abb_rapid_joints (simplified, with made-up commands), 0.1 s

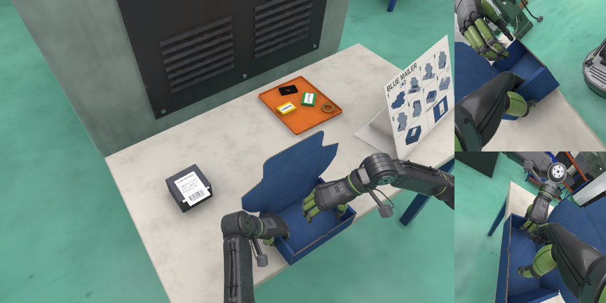R joints 69 27 -54 99 75 -78 -3, 496 -19 120, 4 4 -100, 43 90 5, 69, tips 15 5 125, 21 89 125, 4 89 125, -12 90 122, -27 89 109. L joints 67 30 -57 70 100 -84 -65, 537 116 33, 0 -6 -100, 13 99 -6, 3, tips 17 -41 123, 22 -60 125, 5 -59 123, -12 -59 120, -27 -58 108. Torso joints 314. Base. Camera 223 414 989, 56 -29 -77, -52 -85 -6
T_ROB_R: MoveAbsJ [69.3,27.3,-54.0,99.4,74.8,-77.5,-2.8], v10, fine, tool0;
T_ROB_R: g_MoveTo 69.1;
T_ROB_R: Set_thumb [15.3,4.7,124.6];
T_ROB_R: Set_index [21.2,88.8,125.4];
T_ROB_R: Set_middle [3.7,88.8,125.1];
T_ROB_R: Set_ring [-12.2,89.6,121.5];
T_ROB_R: Set_little [-27.0,89.4,109.1];
T_ROB_L: MoveAbsJ [67.3,29.9,-57.0,69.5,100.2,-83.5,-64.8], v10, fine, tool0;
T_ROB_L: g_MoveTo 3.2;
T_ROB_L: Set_thumb [17.4,-41.2,122.5];
T_ROB_L: Set_index [22.1,-59.9,124.8];
T_ROB_L: Set_middle [4.7,-58.7,123.2];
T_ROB_L: Set_ring [-12.1,-58.5,119.7];
T_ROB_L: Set_little [-27.2,-57.6,108.5];
Set_torso [313.7];
Set_base [0.0,0.0,0.0];

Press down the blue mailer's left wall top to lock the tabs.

T_ROB_R: MoveAbsJ [67.0,26.6,-55.2,107.4,64.0,-74.3,11.8], v400, fine, tool0;
T_ROB_R: g_MoveTo 69.3;
T_ROB_R: Set_thumb [15.1,5.0,124.7];
T_ROB_R: Set_index [21.3,89.0,125.3];
T_ROB_R: Set_middle [3.8,88.1,125.7];
T_ROB_R: Set_ring [-12.2,89.2,121.7];
T_ROB_R: Set_little [-27.7,91.9,108.0];
T_ROB_L: MoveAbsJ [70.4,25.5,-58.8,61.8,99.2,-88.3,-72.1], v400, fine, tool0;
T_ROB_L: g_MoveTo 0.0;
T_ROB_L: Set_thumb [17.2,-68.3,109.4];
T_ROB_L: Set_index [20.1,-42.0,117.8];
T_ROB_L: Set_middle [4.5,-51.7,120.2];
T_ROB_L: Set_ring [-12.1,-57.9,119.8];
T_ROB_L: Set_little [-27.6,-58.5,108.5];
Set_base [0.1,0.0,0.0];
